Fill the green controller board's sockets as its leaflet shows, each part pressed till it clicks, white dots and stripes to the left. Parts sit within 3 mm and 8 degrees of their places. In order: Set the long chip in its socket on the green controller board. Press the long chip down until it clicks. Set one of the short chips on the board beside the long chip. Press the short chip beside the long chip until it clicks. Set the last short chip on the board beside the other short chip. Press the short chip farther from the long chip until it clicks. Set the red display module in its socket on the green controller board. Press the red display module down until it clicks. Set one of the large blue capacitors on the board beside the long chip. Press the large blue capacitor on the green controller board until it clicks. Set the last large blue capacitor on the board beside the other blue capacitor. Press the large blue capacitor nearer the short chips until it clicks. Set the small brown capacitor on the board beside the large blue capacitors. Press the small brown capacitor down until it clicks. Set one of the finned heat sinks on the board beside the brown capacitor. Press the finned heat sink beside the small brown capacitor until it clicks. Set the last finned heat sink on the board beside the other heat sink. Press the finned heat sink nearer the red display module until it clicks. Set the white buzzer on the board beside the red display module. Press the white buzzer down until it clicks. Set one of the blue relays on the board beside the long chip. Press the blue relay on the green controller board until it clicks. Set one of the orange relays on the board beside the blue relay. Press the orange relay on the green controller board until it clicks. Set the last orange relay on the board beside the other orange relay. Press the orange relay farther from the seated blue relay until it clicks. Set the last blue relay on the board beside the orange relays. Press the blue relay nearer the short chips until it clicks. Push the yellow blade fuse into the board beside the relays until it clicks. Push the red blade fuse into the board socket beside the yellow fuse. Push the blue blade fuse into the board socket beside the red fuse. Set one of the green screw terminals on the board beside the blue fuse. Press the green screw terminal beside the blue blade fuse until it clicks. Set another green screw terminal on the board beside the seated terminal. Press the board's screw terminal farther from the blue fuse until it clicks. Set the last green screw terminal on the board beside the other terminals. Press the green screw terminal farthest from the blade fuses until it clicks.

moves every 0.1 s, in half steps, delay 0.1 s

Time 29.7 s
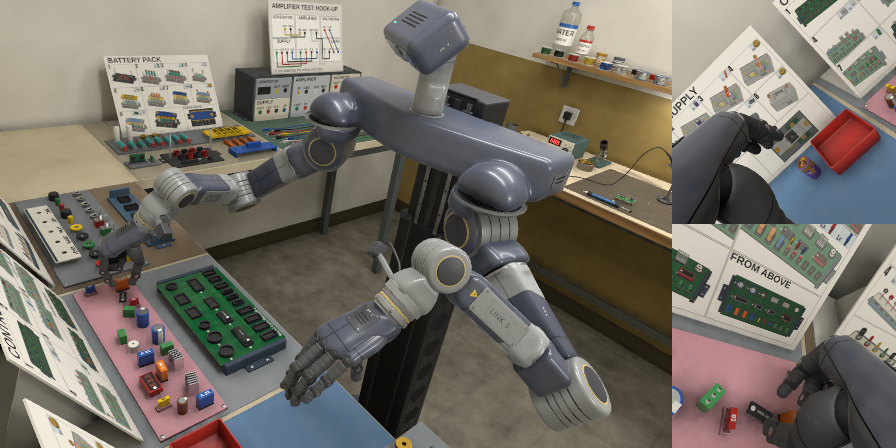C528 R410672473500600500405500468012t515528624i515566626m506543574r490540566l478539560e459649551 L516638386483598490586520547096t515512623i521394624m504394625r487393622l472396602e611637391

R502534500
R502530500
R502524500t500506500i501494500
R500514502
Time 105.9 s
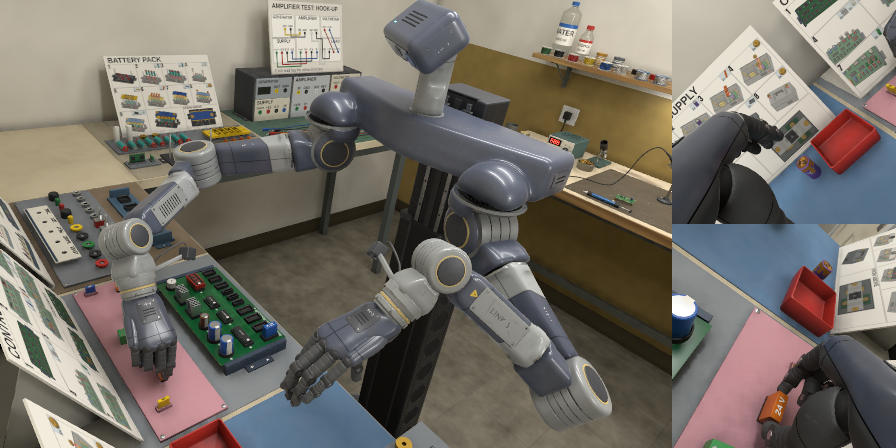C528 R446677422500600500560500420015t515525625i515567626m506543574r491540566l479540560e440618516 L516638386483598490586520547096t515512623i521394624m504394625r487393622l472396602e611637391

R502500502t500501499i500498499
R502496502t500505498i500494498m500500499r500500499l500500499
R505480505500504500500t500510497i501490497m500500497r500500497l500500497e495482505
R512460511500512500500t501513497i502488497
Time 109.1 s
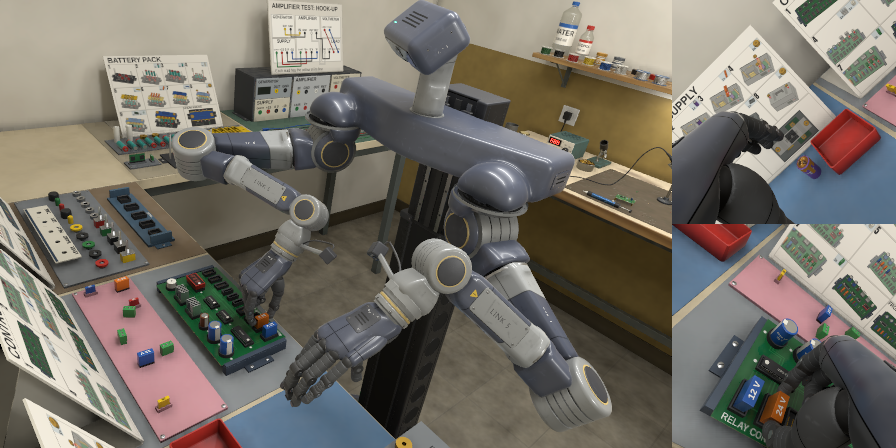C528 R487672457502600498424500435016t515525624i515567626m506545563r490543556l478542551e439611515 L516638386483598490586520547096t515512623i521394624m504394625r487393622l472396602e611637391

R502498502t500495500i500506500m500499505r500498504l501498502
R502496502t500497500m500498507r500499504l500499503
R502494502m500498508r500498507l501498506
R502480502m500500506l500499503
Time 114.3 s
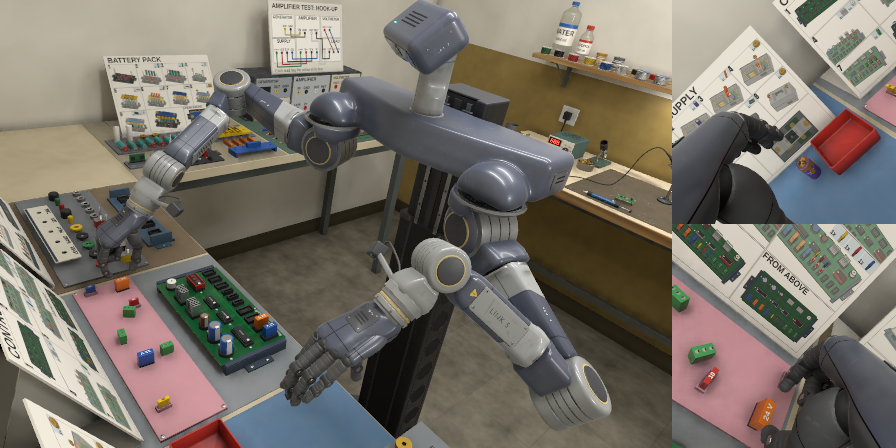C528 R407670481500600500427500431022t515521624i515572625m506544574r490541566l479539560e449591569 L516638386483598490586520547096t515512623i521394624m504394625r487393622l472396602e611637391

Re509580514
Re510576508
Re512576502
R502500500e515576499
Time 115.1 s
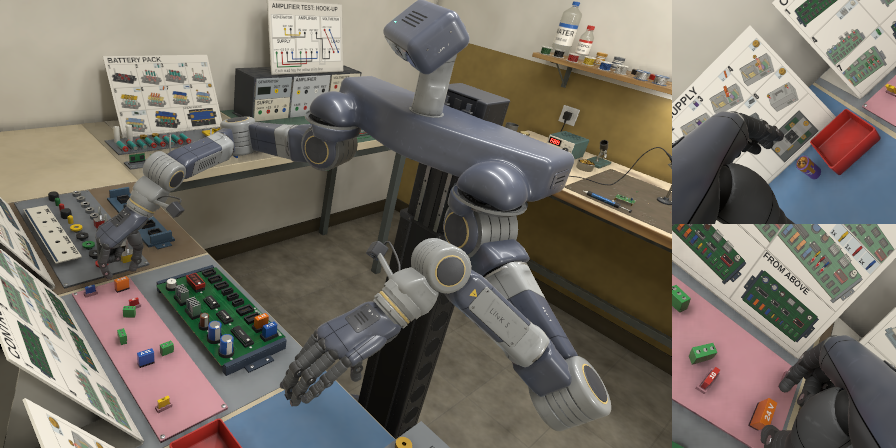C528 R407670481500600500427500432022t515521624i515572625m506544574r490541566l479539560e454619573 L516638386483598490586520547096t515512623i521394624m504394625r487393622l472396602e611637391

R502500500500498500500
R502510502
R499520504500498500500
R499526504
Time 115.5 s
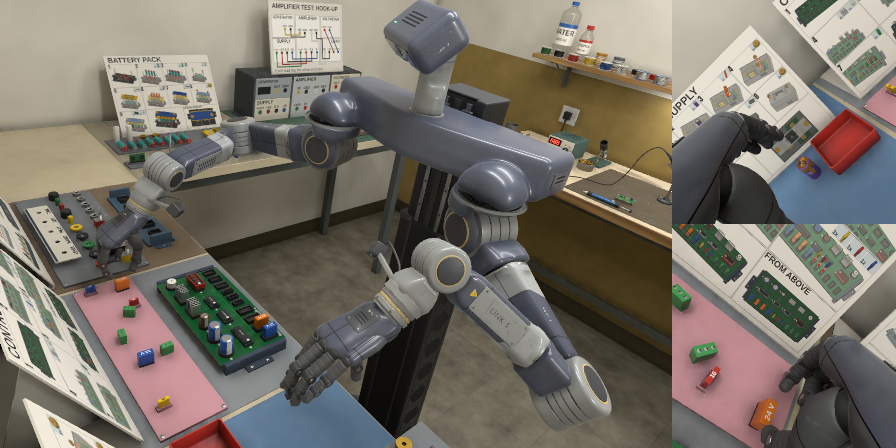C528 R407671481500600500428500431022t515521624i515572625m506544574r490541566l479539560e454619573 L516638386483598490586520547096t515512623i521394624m504394625r487393622l472396602e611637391

R500526502t500503500i500497500
R502520500t500504500i500496500
R502512500t500504500i500496500
Rt500504500i500496500
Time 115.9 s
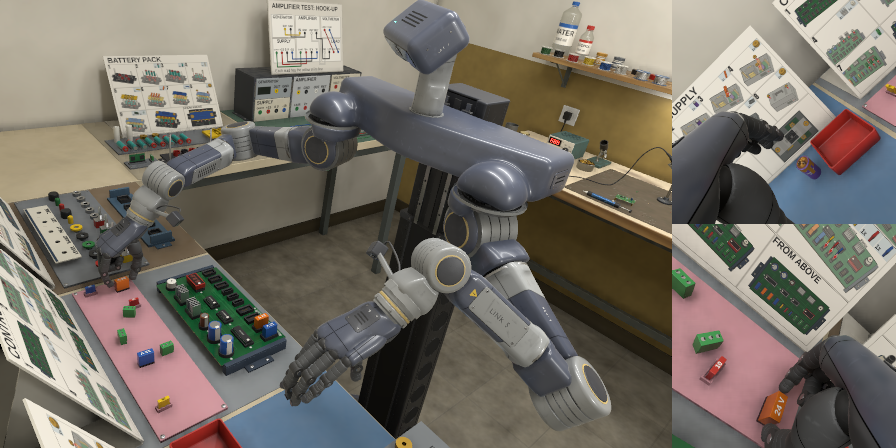C528 R406677481500600500428500431019t515523624i515571625m506544574r490541566l479539560e455622573 L516638386483598490586520547096t515512623i521394624m504394625r487393622l472396602e611637391

Rt500503500i500496500
Rt500503500i500496500
R504494501t500499500i500499500
R511478498t501504499i501496499m500500499r500500499l500500499
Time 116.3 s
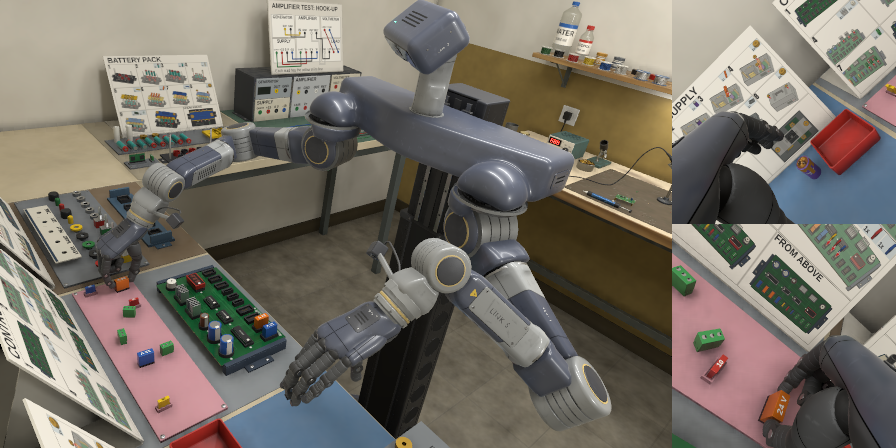C528 R406677481500600500428500431014t515526624i515567625m506544574r490541566l479539560e455623573 L516638386483598490586520547096t515512623i521394624m504394625r487393622l472396602e611637391

R521458496t501509498i501492498m500500497r500500497l500500498
R549446490t501512497i501490497l501500497
R577446484t501510498m500500497r500500497
R597456478500502500500t500510498i501489498m500500497r500500497l501501497e494484499
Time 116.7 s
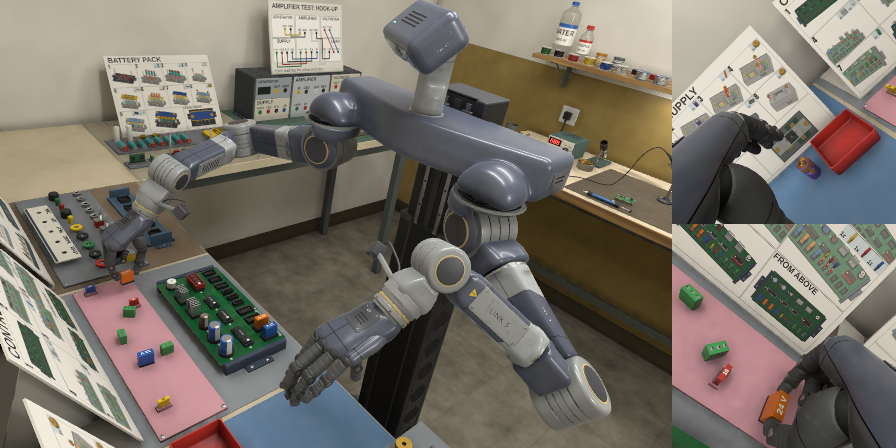C528 R412670480500600500428500431013t515528624i515566625m506544572r490541564l479539558e455620574 L516638386483598490586519547096t515512623i521394624m504394625r487393622l472396602e611637391

R608466474m500500497r500500497e488490489
R614478473500502500500m500500497r500500497l500500498e484502478
R614486473500504500500t501511497i502490497m500500497r500500497l500500498e477506464
R614492473e470508449
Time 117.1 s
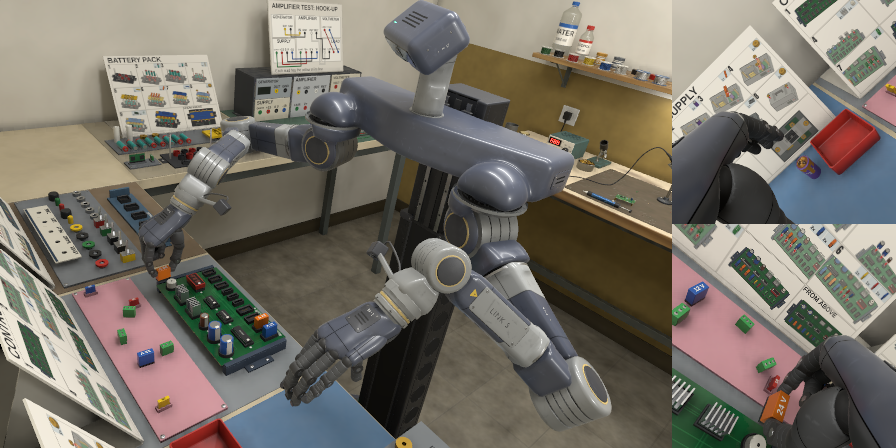C528 R431663475499600500427499432012t515527624i515566626m506544569r490540561l480540555e453619572 L516638386483598490586520547096t515512623i521394624m504394625r487393622l472396602e611637391

R616498473500502498500m500500497r500501497l500501498e464514431
R616504473e462520410
R612510473500502500500m500500497l500501498e464526392
R607520476500504500500t501510498m500501498r499501498e473534378
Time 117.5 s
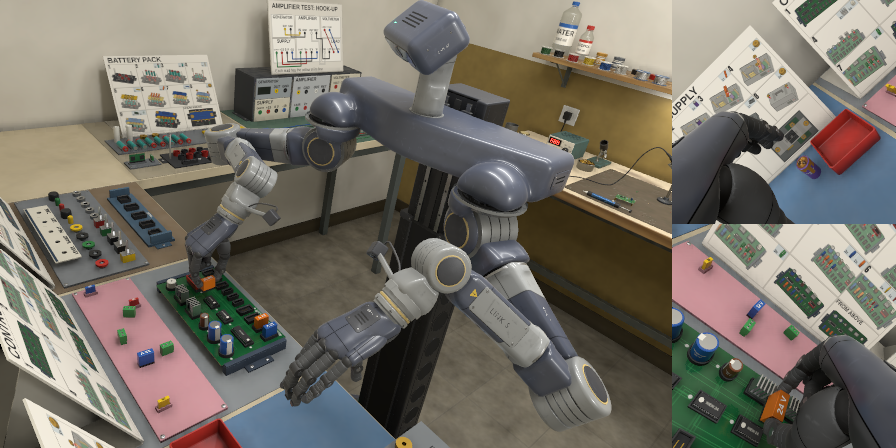C528 R459662469500600499426499433012t515528624i516566625m507544565r491541558l479540553e446622558 L516638386483598490586520547096t515512623i521394624m504394625r487393622l472396602e611637391

R597528478e487538379
R571536484e500534412
R542536493m500500499r500502499l500501499e508524453
R519522498
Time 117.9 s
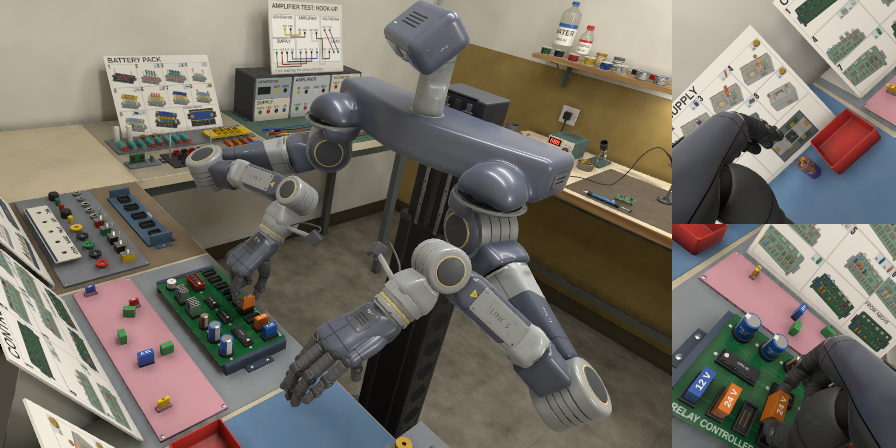C528 R479668464499600499424499435013t515528624i516566625m507545563r490542556l479541551e443629534 L516638385483598490586519547096t515512623i521394624m504394625r487393622l472396602e611637391

R506508501
hold
hold
hold
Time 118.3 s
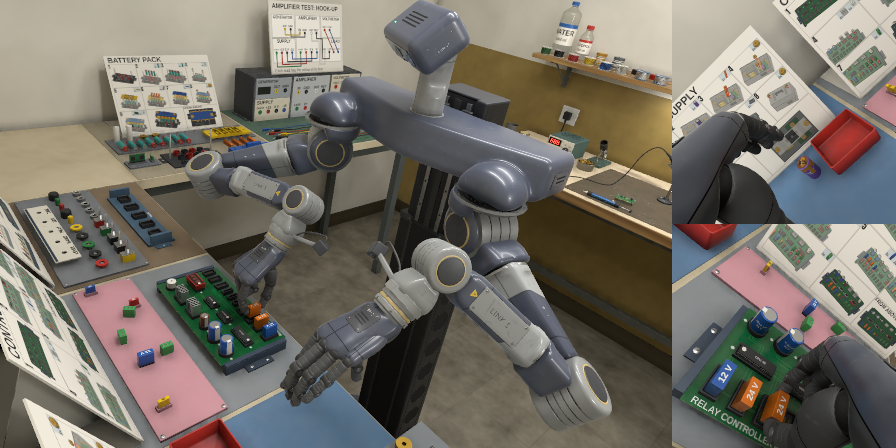C528 R482671463500600499424499435013t515528624i516566625m507545562r490543556l478542550e443631532 L516638386483598490586520547096t515512623i521394624m504394625r487393622l472396602e611637391

hold
R500498502
R499496504
hold
hold
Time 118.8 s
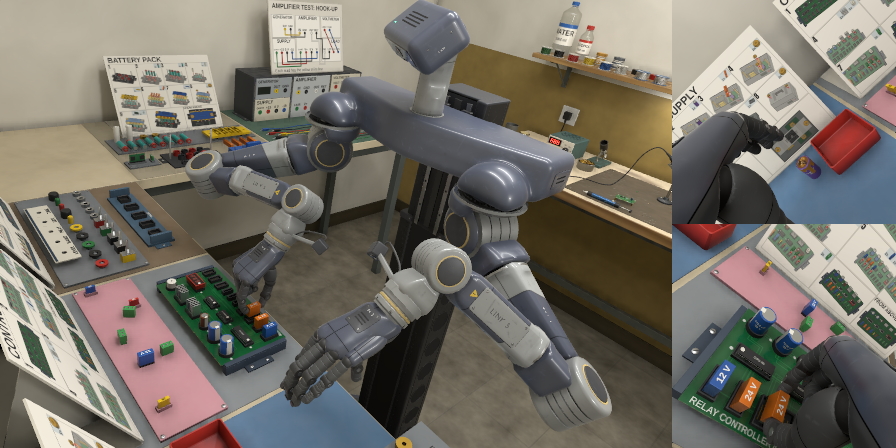C528 R481670464500600499424499435013t515528624i516566625m507545562r490543556l478542550e443631532 L516638386483598490586520547096t515512623i521394624m504394625r487393622l472396602e611637391

hold
R502502500498502500500
R502506500497506497500
R502506502t502511497
R502506502t502508498i501493498
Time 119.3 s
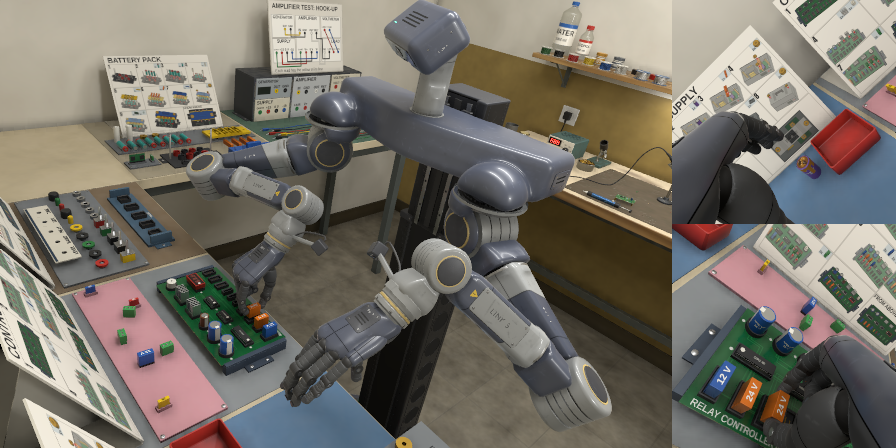C528 R482671463501600498423500436013t515528624i516566625m507545562r490543556l478542550e444632533 L516638386483598490586520547096t515512623i521394624m504394625r487393622l472396602e611637391

R502508502t500503499i500497499
R502508502t499499500i500501500
Rt499497500i500502500
Rt500496500i500503500
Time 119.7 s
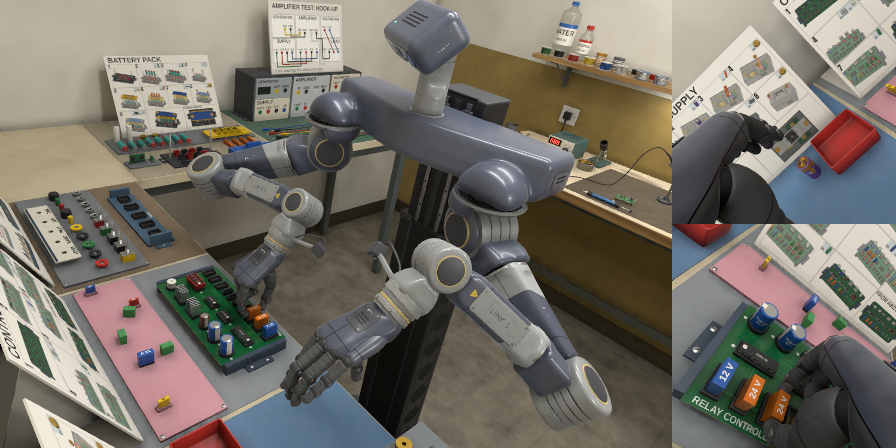C528 R482673464501600498423500436014t515527624i515567625m507545562r490543556l478542550e444632534 L516638386483598490586520547096t515512623i521394624m504394625r487393622l472396602e611637391

R500498502t500496500i500504500
Rt500495500i500504500m500499505r500498504l501498502
R502496502i500503500m500499506l500498505
R502492502m500501507r500498507l500499504
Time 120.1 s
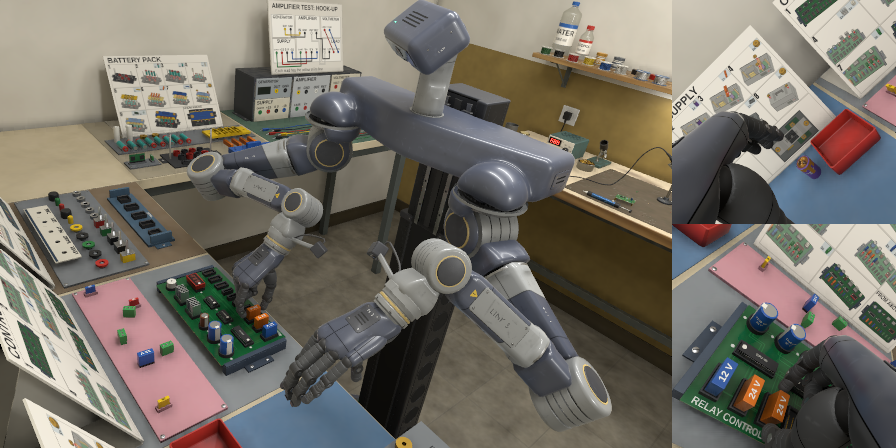C528 R482673464501600498423500437020t515523624i515571625m507544563r490543556l478541551e444632534 L516638386483598490586520547096t515512623i521394624m504394625r487393622l472396602e611637391

R502480500m500500506l500499506
R503468503m500500505r500500502
R512474511m500499504r500500502l501499504
R521488519502500500500r500500502
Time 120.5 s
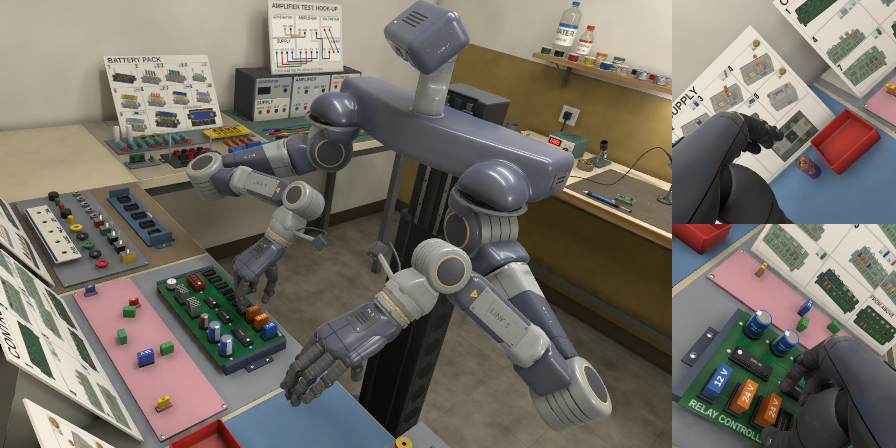C528 R482669464501600498423500437023t514520624i515573625m507544572r490541563l478539557e444632532 L516638386483598490586520547096t515512623i521394624m504394625r487393622l472396602e611637391

R526500522502500502500e501502478
R524506520502500502500r500500502
R516512514
R505518507502500500500r500499501
